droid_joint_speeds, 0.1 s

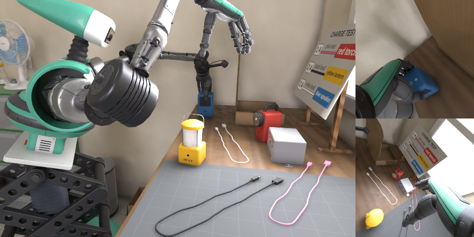R joints 124 68 -52 102 -92 104 -150, 502 -323 336, 5 5 -100, 100 6 6, 96, tips 15 -12 123, 21 106 124, 4 106 125, -13 107 122, -28 104 102. L joints 129 21 -108 70 74 -95 103, 695 169 102, 1 1 -100, -53 -85 -1, 65, tips 16 -8 125, 21 -88 125, 4 -88 125, -12 -88 122, -27 -88 109. Torso joints 103. Base. Camera 183 -909 351, 30 91 -29, 95 -32 -1

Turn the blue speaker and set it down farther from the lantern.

[0.00, 0.00, 0.00, 0.00, 0.00, 0.00, 0.00, 0.00, 0.000, 0.000, 0.000, 0.000, 0.000, 0.000, 0.000, 0.000, 0.000, 0.000, 0.000, 0.000, 0.000, 0.000, 0.000, 0.00, 0.00, 0.00, 0.00, 0.00, 0.00, 0.00, 0.32, 0.000, 0.000, 0.000, 0.001, -0.021, 0.000, 0.000, -0.021, 0.001, 0.000, -0.021, 0.000, 0.010, -0.010, 0.000, 0.000, 0.000, 0.000, 0.00]
